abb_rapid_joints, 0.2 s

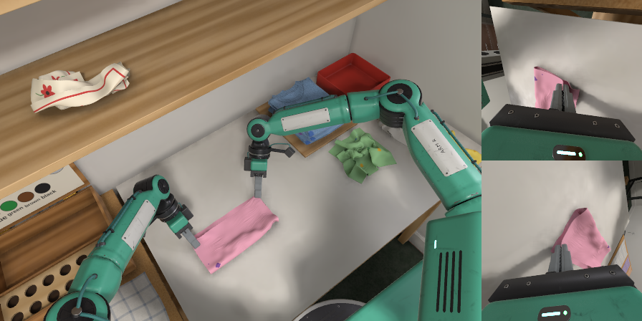R joints 98 18 -112 77 141 -73 -10, 576 8 29, -47 38 -80, -65 46 60, 1. L joints 105 40 -122 87 132 -89 -49, 544 249 27, -54 -16 -82, 83 4 -55, 2. Torso joints 474. Base. Camera 134 279 938, 52 -26 -81, -53 -84 -7
T_ROB_R: MoveAbsJ [97.6,18.0,-111.6,77.1,140.5,-73.3,-9.8], vmax, fine, tool0;
T_ROB_R: g_MoveTo 1.3;
T_ROB_L: MoveAbsJ [105.1,40.5,-121.9,87.3,131.8,-89.0,-49.2], vmax, fine, tool0;
T_ROB_L: g_MoveTo 2.0;
Set_torso [473.9];
Set_base [0.0,0.0,0.0];

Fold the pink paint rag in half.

T_ROB_R: MoveAbsJ [97.2,17.9,-111.4,76.6,140.6,-73.5,-9.4], vmax, fine, tool0;
T_ROB_R: g_MoveTo 0.0;
T_ROB_L: MoveAbsJ [105.0,40.1,-122.0,86.8,131.8,-89.4,-49.2], vmax, fine, tool0;
T_ROB_L: g_MoveTo 0.0;
